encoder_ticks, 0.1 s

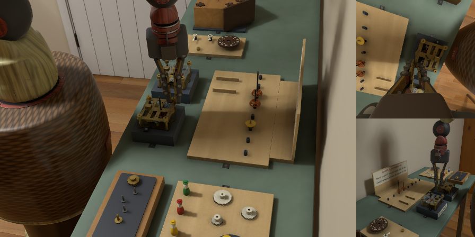R joints -6 -5 40 121 0 24 88, 380 37 76, 0 0 -100, -99 -14 0, 9. Torso joints 211. Camera 499 -851 744, -10 76 -64, 100 6 -8
1981,1986,2504,3424,2046,2324,3049,9,211

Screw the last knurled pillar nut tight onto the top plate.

1981,1987,2504,3423,2046,2326,3158,7,211
